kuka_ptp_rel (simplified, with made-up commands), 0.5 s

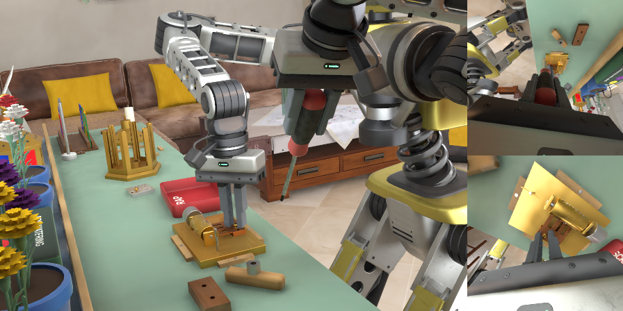R joints 104 12 -110 108 -81 70 47, 350 5 38, 0 0 -100, 69 -72 0, 13. L joints 137 77 -113 119 -46 83 120, 328 225 241, -1 -53 -85, 97 -21 13, 29. Torso joints 325. Base. Camera 648 797 388, -35 -90 -27, -92 38 -9

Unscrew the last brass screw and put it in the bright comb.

R: PTP_REL {A1 2.94, A2 -1.24, A3 -3.17, A4 0.04, A5 2.36, A6 -3.36, A7 63.34}
L: PTP_REL {A1 -0.05, A2 0.03, A3 -0.04, A4 0.07, A5 -0.07, A6 -0.08, A7 -0.01}
L: GRIP(18.8)
